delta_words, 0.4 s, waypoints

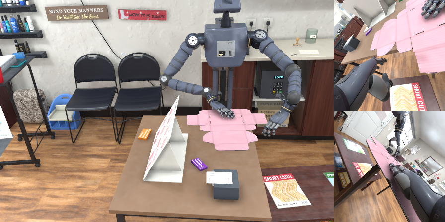R 304 1073 1722, 10 91 -41, 56 -39 -73, 29, tips 55 104 74, 27 143 97, 5 153 102, -18 145 97, -39 120 88. L 568 1019 1484, 5 100 2, 91 -5 41, 64, tips 23 -45 80, 25 -124 115, 5 -124 114, -15 -114 110, -33 -100 95. Base. Camera 1828, -3 49 87, 100 6 0

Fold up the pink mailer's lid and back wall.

R left 2 down 11 near 13 tipnear 13 tipleft 1 open 1t500500500i500501499m500500500r500500500l499502496 L down 3 tipaway 0 open 10t500500500i502486488m500491499r499491499l498493499 B500500500
